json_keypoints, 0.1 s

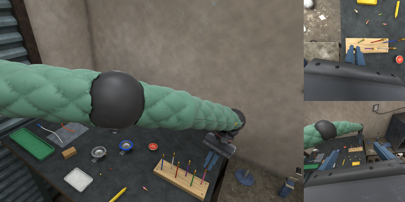R 636 -121 560, 53 78 -34, 84 -55 5, 110. L 953 259 144, -39 -32 -87, -65 76 1, 7. Camera 648 -154 727, 12 83 -54, 99 -11 6
{"right": {"points": [572.8, -214.0, 600.9, 582.0, -85.2, 556.8, 690.6, -156.5, 562.9]}, "left": {"points": [999.2, 296.9, 247.5, 944.0, 268.9, 143.8, 961.4, 248.4, 143.5]}}

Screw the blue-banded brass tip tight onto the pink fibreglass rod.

{"right": {"points": [572.6, -214.3, 600.9, 581.7, -85.4, 556.9, 690.3, -156.6, 562.9]}, "left": {"points": [1012.0, 266.3, 247.2, 951.4, 265.9, 143.2, 955.0, 246.2, 143.1]}}
